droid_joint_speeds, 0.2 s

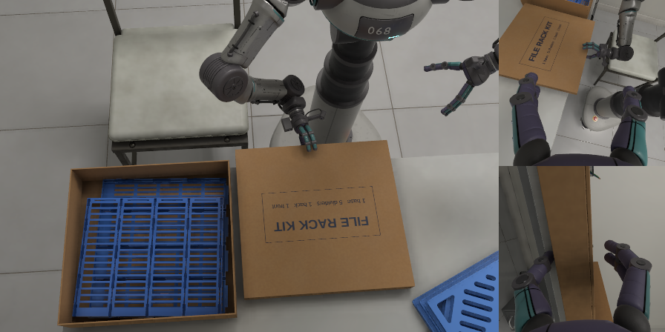R joints 54 44 45 116 -64 95 -53, 280 -144 23, 98 21 -3, 3 1 100, 51, tips 0 -34 96, 8 28 97, -8 29 97. L joints 124 69 69 133 128 44 -116, 260 87 253, 11 -76 -64, -98 -18 4, 83, tips 0 50 96, 8 -49 97, -8 -49 97. Torso joints 261. Camera 737 -312 1087, -37 2 -93, 6 100 0

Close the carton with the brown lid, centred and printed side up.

[0.00, 0.00, 0.00, 0.00, 0.00, 0.00, 0.00, 0.48, 0.000, 0.010, 0.000, 0.000, -0.014, 0.000, 0.000, -0.014, 0.000, 0.00, 0.00, 0.00, 0.00, 0.00, 0.00, 0.00, 0.00, 0.000, 0.000, 0.000, 0.000, 0.000, 0.000, 0.000, 0.000, 0.000, 0.000]
